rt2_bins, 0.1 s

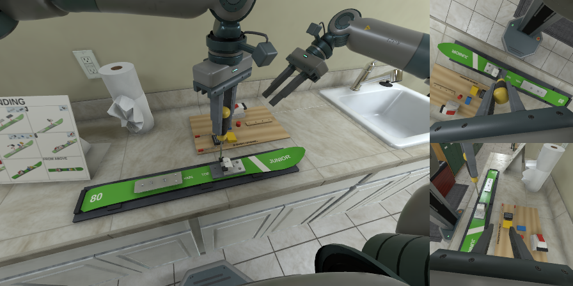R 577 -328 228, 0 66 -75, 100 -1 0, 44. L 441 -115 253, 1 0 -100, -56 83 -1, 29. Base. Head -14 46. Camera 134 -22 523, 67 -16 -72, -23 -97 0

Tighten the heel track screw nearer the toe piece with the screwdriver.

0 128 128 128 128 128 128 167 128 137 128 127 128 168 255 128 128 128 128 128
